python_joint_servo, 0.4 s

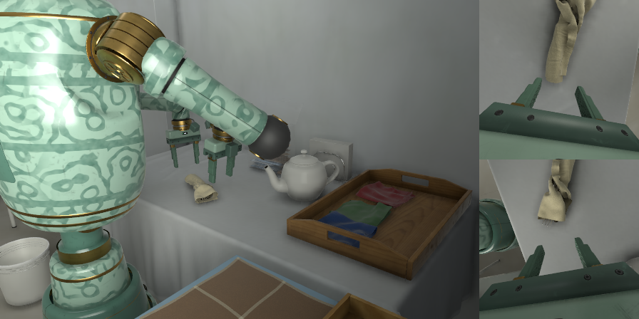R joints 51 33 -68 110 91 -105 11, 394 -92 97, -1 18 -98, 100 1 -1, 60. L joints 59 34 -73 94 93 -101 -23, 456 150 73, -2 -7 -100, -93 36 -1, 66. Torso joints 346. Base. Camera -332 -884 495, 68 66 -31, 69 -72 -5
right.servo_j([0.895, 0.568, -1.192, 1.915, 1.584, -1.838, 0.187])
right.gripper.move(0.060)
left.servo_j([1.022, 0.587, -1.281, 1.646, 1.623, -1.762, -0.405])
left.gripper.move(0.066)
torso.move(0.346)
base.move(0.000, 0.000, 0.000)

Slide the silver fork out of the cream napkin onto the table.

right.servo_j([0.894, 0.568, -1.191, 1.914, 1.584, -1.838, 0.186])
left.servo_j([0.993, 0.542, -1.287, 1.563, 1.558, -1.718, -0.497])
